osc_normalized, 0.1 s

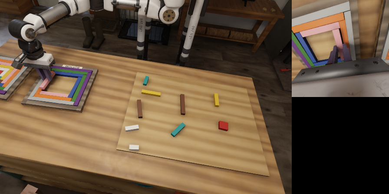R 662 -484 55, 6 1 -100, 6 -100 0, 16. Base. Camera 1125 13 641, -61 -6 -79, -17 98 6

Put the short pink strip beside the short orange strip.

[-0.005, 0.000, -0.012, 0.000, 0.000, 0.000, 0.85, 0.000, 0.000, 0.000]
